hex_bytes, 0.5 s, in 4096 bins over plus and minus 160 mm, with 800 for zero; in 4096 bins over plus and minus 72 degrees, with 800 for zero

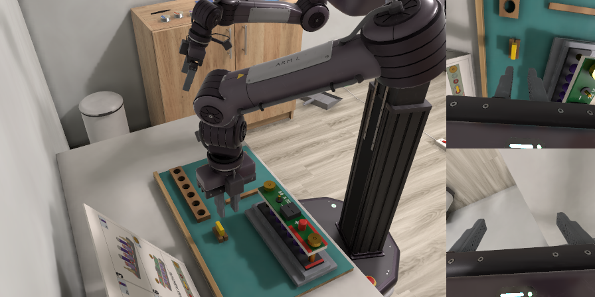R -136 564 1094, -37 93 -4, 11 0 -99, 110. L -11 607 573, 1 100 0, 89 -1 46, 22. Base. Camera 717, -2 61 79, 100 3 0

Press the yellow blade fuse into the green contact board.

8058007F980080080000088C7709DF7FD808824CCB800800800
